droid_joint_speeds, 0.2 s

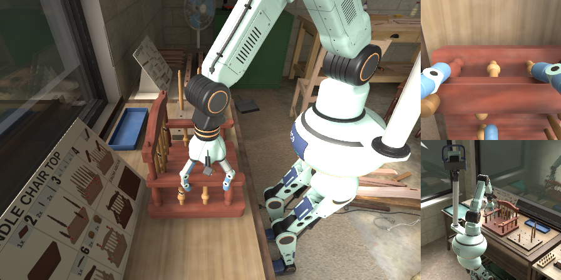R joints -30 34 102 -5 38 64, 427 253 154, 0 0 -100, 87 -50 0, 100, tips 0 -58 147, 50 29 147, -50 29 147. Torso joints 301. Base. Camera 439 707 633, -3 -79 -61, -100 3 1

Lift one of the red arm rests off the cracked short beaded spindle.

[0.00, 0.00, 0.00, 0.00, 0.00, 0.00, 0.46, 0.000, 0.046, 0.000, -0.043, -0.022, 0.001, 0.077, -0.046, 0.005, 0.000, 0.000, 0.000, 0.00]
